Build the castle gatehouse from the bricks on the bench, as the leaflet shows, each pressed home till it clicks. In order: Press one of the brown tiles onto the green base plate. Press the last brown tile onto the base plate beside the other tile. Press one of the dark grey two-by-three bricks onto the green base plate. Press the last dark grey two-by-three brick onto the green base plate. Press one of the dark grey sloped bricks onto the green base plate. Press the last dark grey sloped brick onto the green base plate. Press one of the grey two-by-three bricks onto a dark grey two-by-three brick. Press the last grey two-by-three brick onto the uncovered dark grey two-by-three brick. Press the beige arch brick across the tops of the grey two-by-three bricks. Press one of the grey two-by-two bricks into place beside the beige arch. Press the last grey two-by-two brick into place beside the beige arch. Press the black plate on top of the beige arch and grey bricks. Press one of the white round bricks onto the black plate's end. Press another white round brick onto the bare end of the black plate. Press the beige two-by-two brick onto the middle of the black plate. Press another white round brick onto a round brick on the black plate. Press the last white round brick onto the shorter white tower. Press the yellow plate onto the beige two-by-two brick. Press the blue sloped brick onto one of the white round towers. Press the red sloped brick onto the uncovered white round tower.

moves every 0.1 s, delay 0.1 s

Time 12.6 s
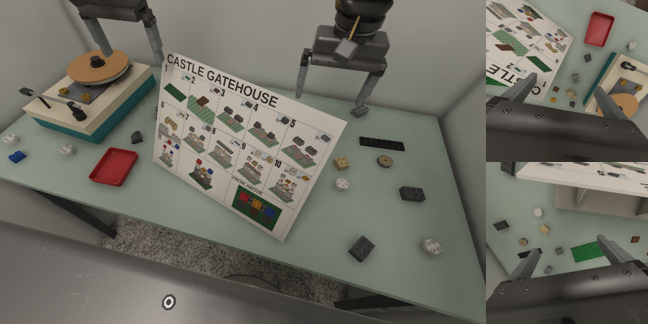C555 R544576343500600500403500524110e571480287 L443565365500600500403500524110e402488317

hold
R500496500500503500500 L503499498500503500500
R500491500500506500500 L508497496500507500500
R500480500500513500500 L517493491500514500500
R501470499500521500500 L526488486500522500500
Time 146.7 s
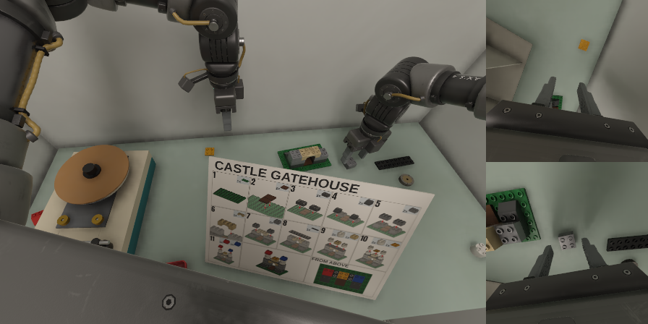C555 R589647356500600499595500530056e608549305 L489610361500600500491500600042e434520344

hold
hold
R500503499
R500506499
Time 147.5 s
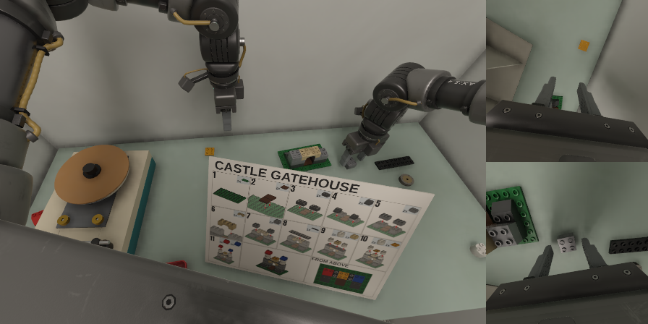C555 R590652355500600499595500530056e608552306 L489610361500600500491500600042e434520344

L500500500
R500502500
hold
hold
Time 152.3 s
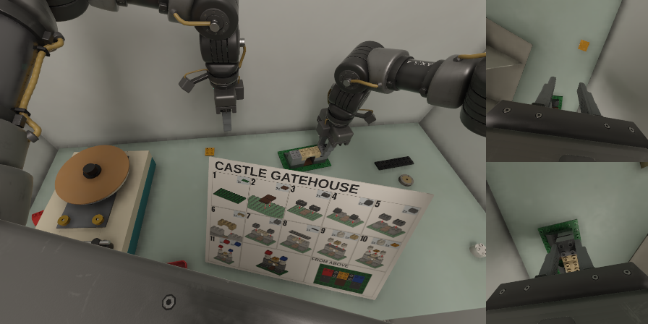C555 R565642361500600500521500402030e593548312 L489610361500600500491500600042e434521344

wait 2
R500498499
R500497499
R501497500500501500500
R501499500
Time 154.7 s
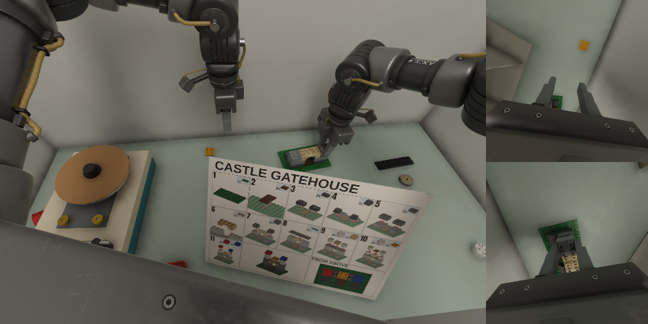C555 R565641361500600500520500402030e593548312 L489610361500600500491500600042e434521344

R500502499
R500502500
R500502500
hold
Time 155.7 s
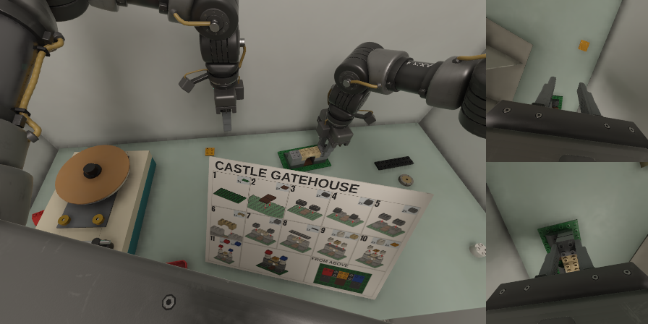C555 R565642361500600500520500402030e593549313 L489610361500600500491500600042e434521345

hold
hold
R500503499
R500500499500500500512
R500499500
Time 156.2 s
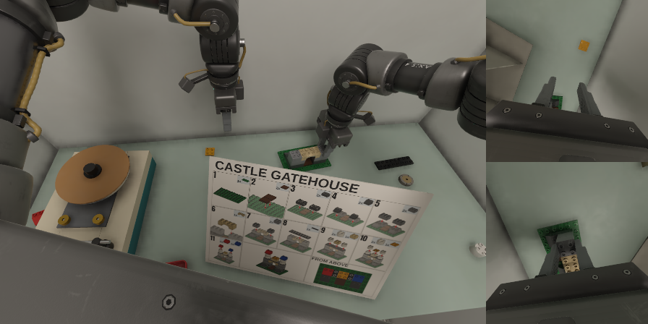C555 R565642360500600500520500402030e593549312 L489610361500600500491500600042e434521344

hold
hold
hold
hold
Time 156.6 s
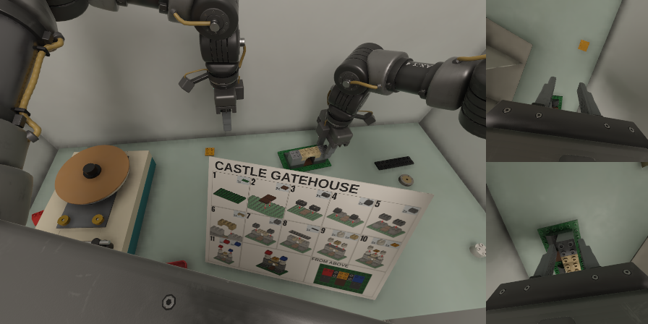C555 R565642361500600500520500402042e593549312 L489610361500600500491500600042e434521344

hold
R500495500
R501489499
R506481499
R514479499
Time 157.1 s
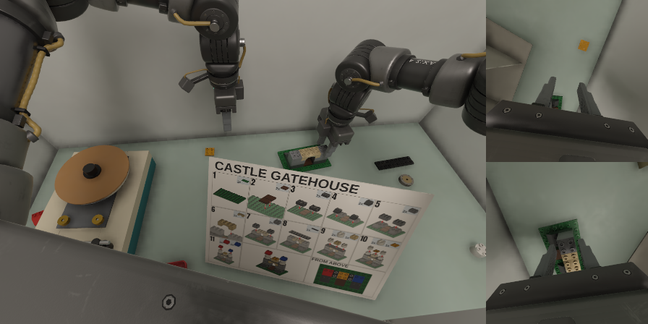C555 R565639360500600500520500402042e594546312 L489610361500600500491500600042e434521344

R529485499
R542496498e527492489
R554505497
R558509496500501501500
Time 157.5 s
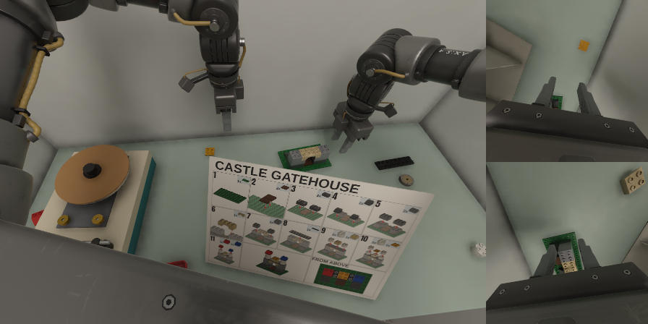C555 R580635360500600500520500402042e603542308 L489609361500600500491500600042e434520344

R559510496
R559510497500501500500
R559510497
R559509497
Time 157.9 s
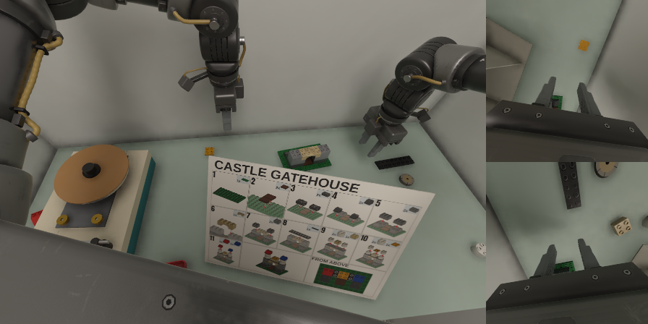C555 R603639358500600500519500402042e613545302 L489609361500600500491500600042e434520344

R557510497500501500500
R555510497
R544512497
R530513498
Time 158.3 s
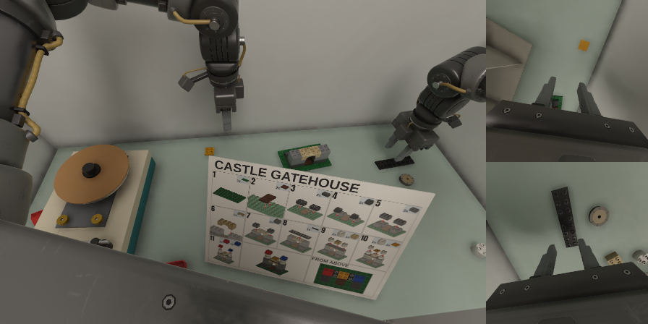C555 R624643357499600500518500402042e617549300 L489609361500600500491500600042e434520344

R515512500
R505510500
hold
hold
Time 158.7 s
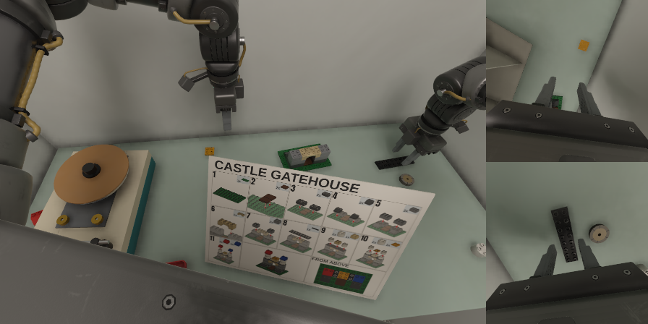C555 R628647356500600500518500402042e617553300 L489609361500600500491500600042e434520344

hold
hold
R500503500
R500506500
R500511500
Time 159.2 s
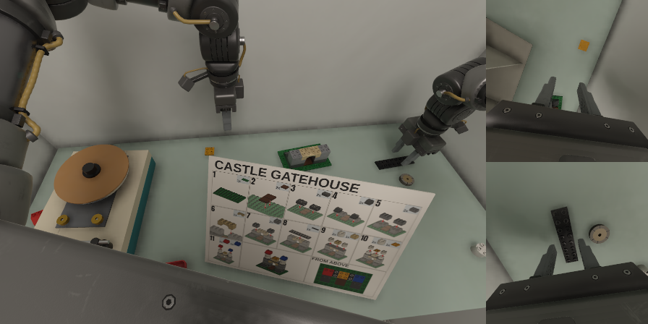C555 R628647356500600500518500402042e616553300 L489609361500600500491500600042e434520344

R501514500
R501513500
R500509500
hold
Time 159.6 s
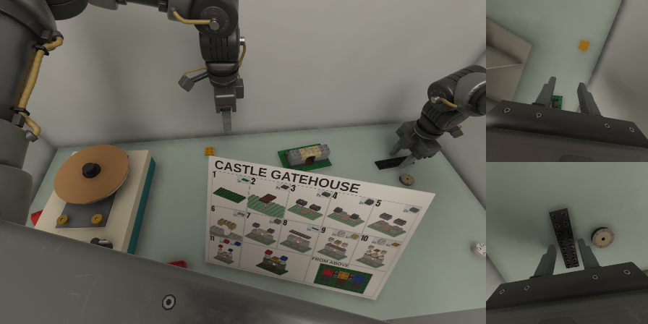C555 R628652356500600500518500402042e615557301 L489609361500600500491500600042e434520344

R500501500
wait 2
R500500500500500500460
R500500500500501500460
R500500500500500500460
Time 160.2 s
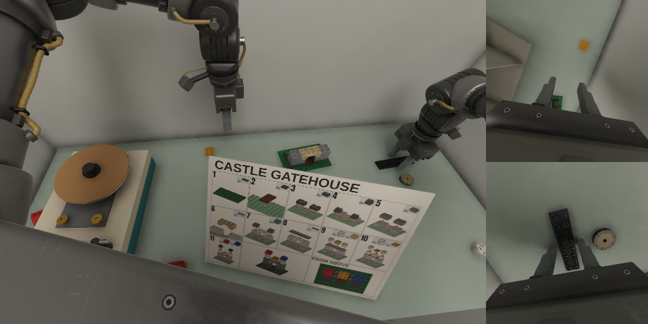C555 R628653356500600500518500402042e615557301 L489609361500600500491500600042e434520344

R499499499500500500462
hold
R500500500
hold
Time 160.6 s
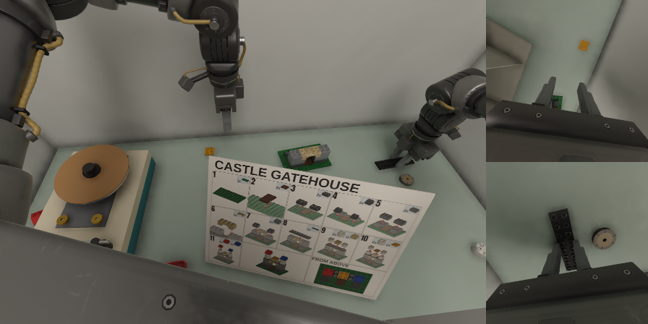C555 R628653356500600500518500402024e615557301 L489609361500600500491500600042e434520344

R500500500
hold
hold
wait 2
R500494500
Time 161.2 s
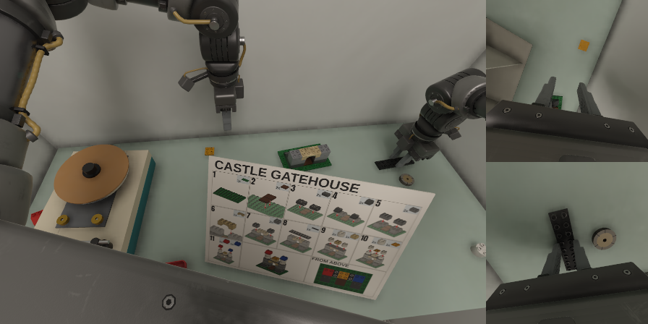C555 R628653356500600500518500402024e615557301 L489609361500600500491500600042e434520344

R500487500
R497477500
R492472500
R479471500
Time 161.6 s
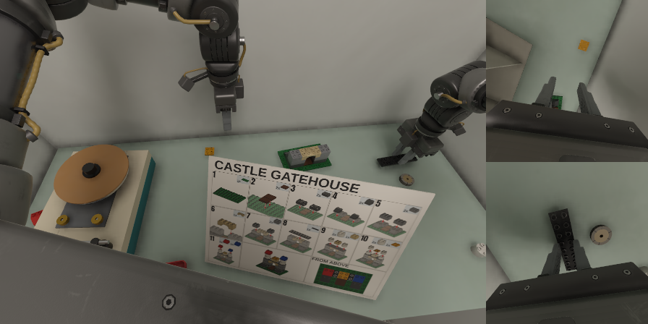C555 R627646357500600500518500402024e617552300 L489609361500600500491500600042e434520344

R465476500
R452481500500499500500
R444485500e492484505
R441487500
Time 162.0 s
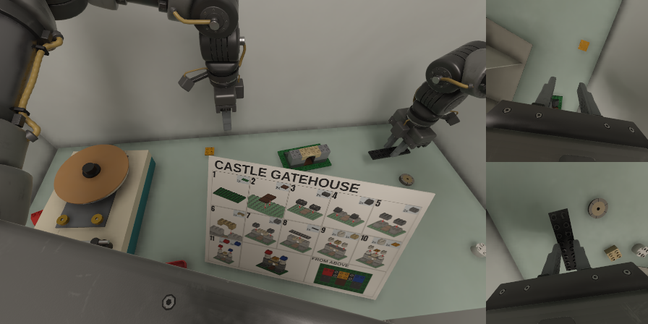C555 R610638357500600500519500402024e617545300 L489609361500600500491500600042e434520344

R440488500
R441488500499499500500
R440488500
R440488500500499500500
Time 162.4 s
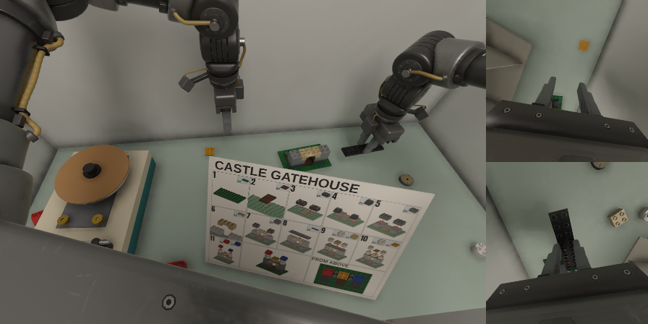C555 R587633357500600500520500402024e609542305 L489610361500600500491500600042e434520344

R440490500
R440494500500499501500e464491515
R442498501e462490514
R451503501
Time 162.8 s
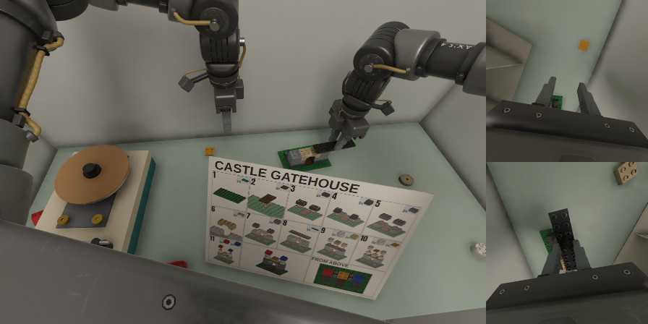C555 R564631358500600500521500402024e596539311 L489610361500600500491500600042e434520344

R463507500
R478508500500500500500
R491507500
R498505500
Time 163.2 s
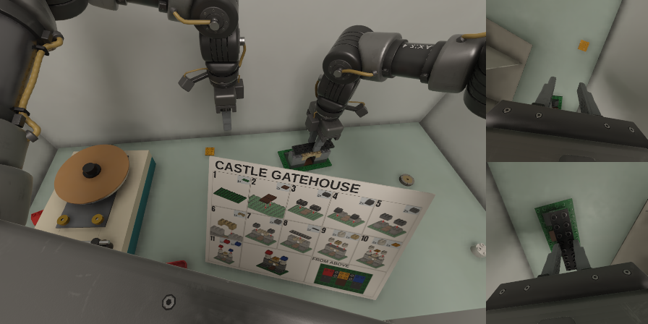C555 R554633358500600500521500402024e588541313 L489609361500600500491500600042e434520344

hold
hold
hold
hold
R500501500
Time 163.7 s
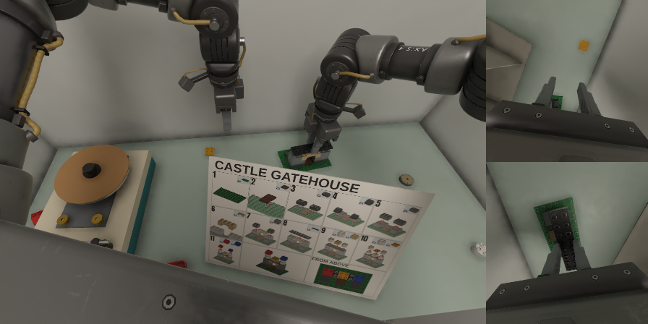C555 R553634358500600500521500402024e588541313 L489609361500600500491500600042e434520344

R500503500
R499504500
R499504500
R500504499
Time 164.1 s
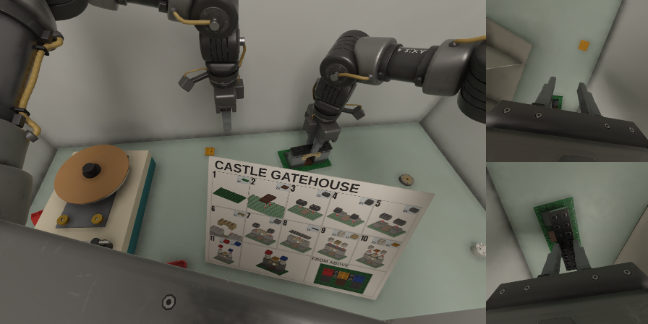C555 R553635358500600500521500402024e588542313 L489609361500600500491500600042e434520344

R500504499
hold
R500502500
hold
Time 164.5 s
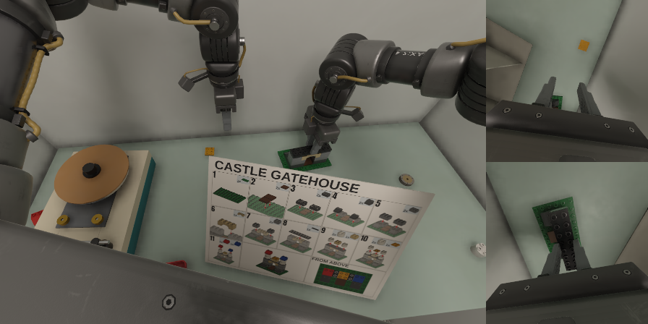C555 R553636358500600500521500402024e588543313 L489609361500600500491500600042e434520344

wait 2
R500503500
R500506500
R500510500
R500514500
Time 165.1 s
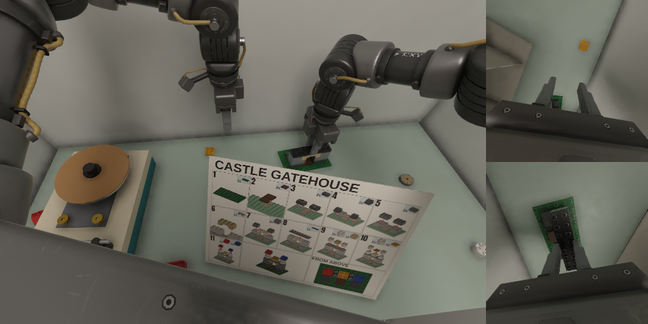C555 R554637359500600500521500402024e588544314 L489609361500600500491500600042e434520345

R500518500
R500520500
R500520500
hold
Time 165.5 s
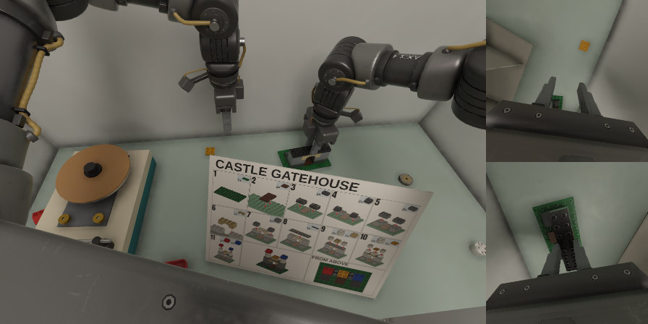C555 R554637359500600501521501402024e588544315 L489609362500600500491500600042e434520345

hold
R500520500
R500521500
R500522500
R500523500
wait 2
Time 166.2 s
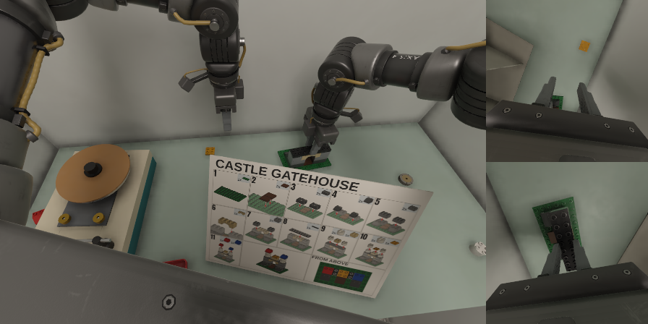C555 R554638359500600501521501402024e588545315 L489609362500600500491500600042e434520345

hold
R500510500
R500502500499500500512
R500500500
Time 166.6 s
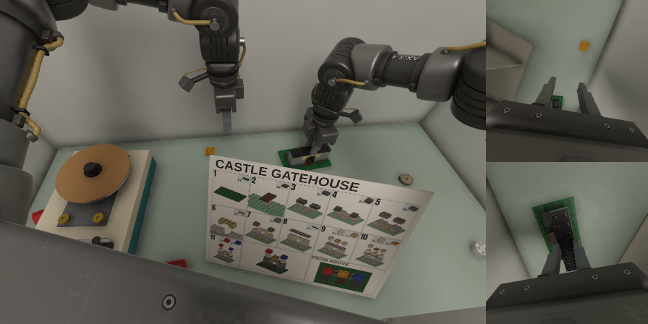C555 R553638358500600500520500402024e588544314 L489609361500600500491500600042e434520344

R500499500
hold
hold
hold
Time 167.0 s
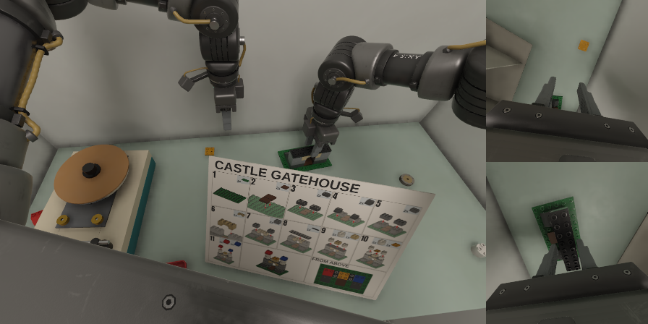C555 R553637358500600500520500402036e588544314 L489609361500600500491500600042e434520344

hold
hold
hold
R500495499
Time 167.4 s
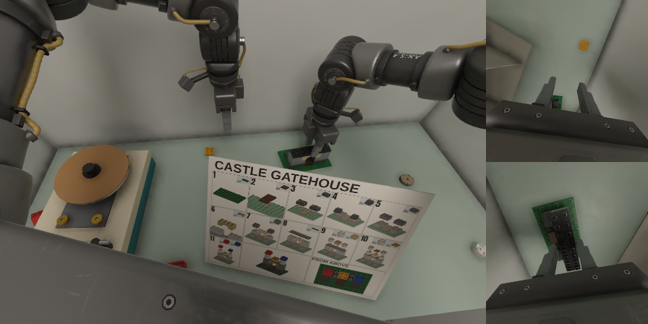C555 R553637358500600500521500402036e588544314 L489609361500600500491500600042e434520344

R502490498
R509485494500503500500
R518486487500506500503
R531492478500510500500
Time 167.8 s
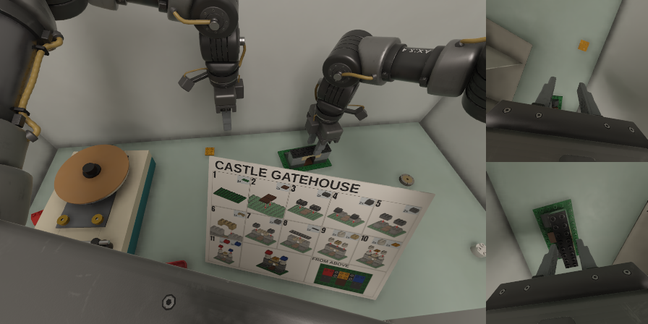C555 R557633356500600500517500401037e593541312 L489609361500600500491500600042e434520344

R541499472500513501503
R547504467500516500500e553500476
R548505466500516500500e551500473
R548506466499516500500e550502470
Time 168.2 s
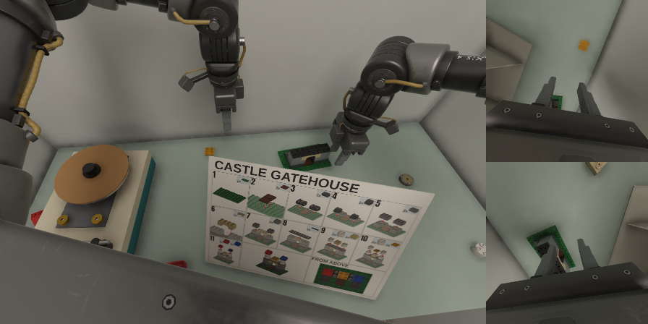C555 R573633344500600501497501400040e612541303 L489610361500600500491500600042e434520344

R548506466499516500504e547504468
R549506465499517500500e545505465
R549506465500516500500e543503462
R550507465500516500500
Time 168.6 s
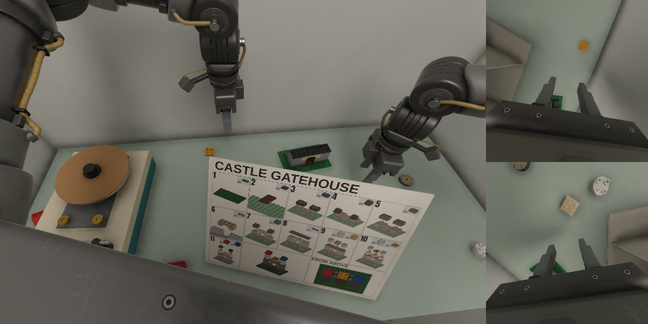C555 R592636330500600500475500403044e630543289 L489610361500600500491500600042e434520344

R548506466500516500504
R548505466499516500500
R548505466499516500500
R549506466500516500500
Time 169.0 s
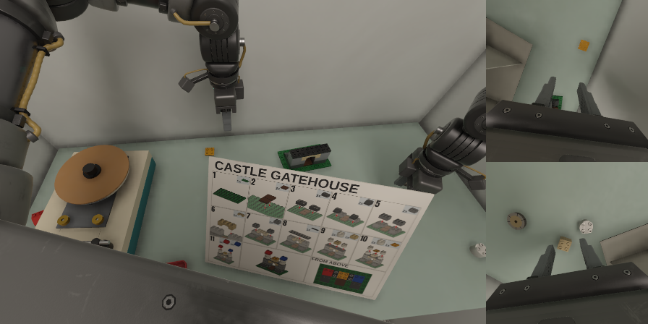C555 R611638317500600500455500411048e644545272 L489610361500600500491500600042e434520344

R549506466500517500503
R549506465500517500500e521501453
R549506465500516499500e519500453
R548506466500516499500e516502454
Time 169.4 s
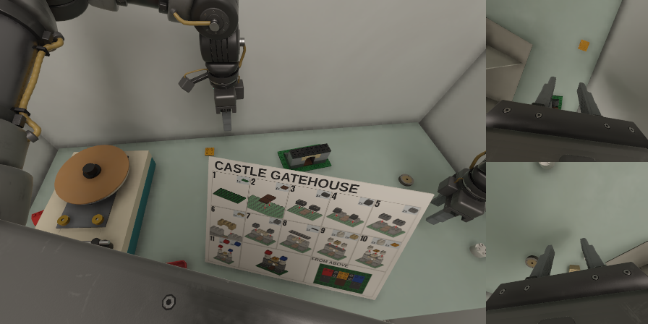C555 R630640303500600500436500423051e652546253 L489610361500600500491500600042e434520344

R548505467500516500504e513507454
R547506467500516500500e510507456
R544507469500515500500e506504462
R535509475500511500500e503503473
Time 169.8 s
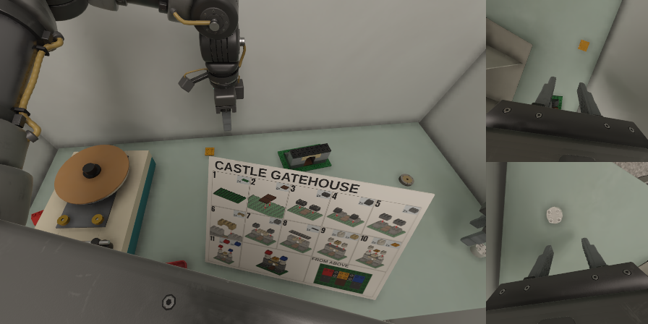C555 R648643290500600500421500438055e657548236 L489609361500600500491500600042e434520344

R525511483500508500500e502505483
R512511491
R504508497499502499500
R500504500
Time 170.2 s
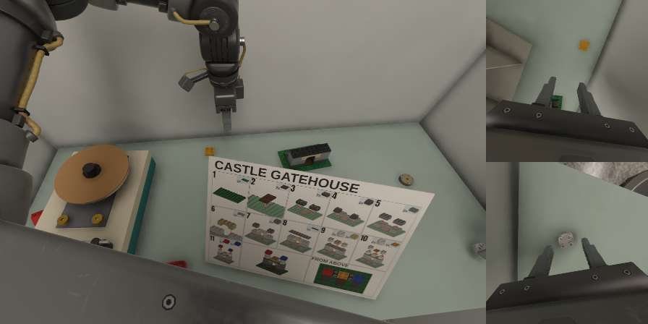C555 R655647285500600500417500444055e657549231 L489609361500600500491500600042e434520344

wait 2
R500500500
hold
R500501500
R500504500
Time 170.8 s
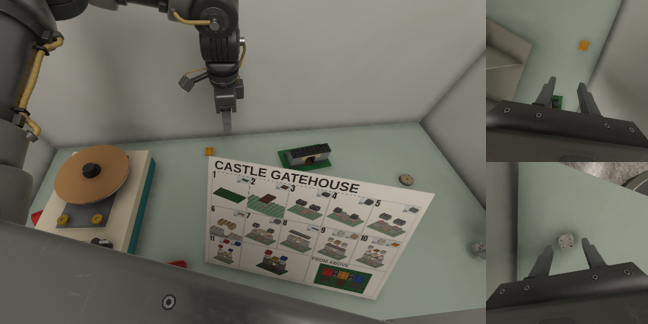C555 R655647285500600499417500444055e657550232 L489610361500600500491500600042e434520344

R500508499
R501513499501499500500
R501514499
R501512499
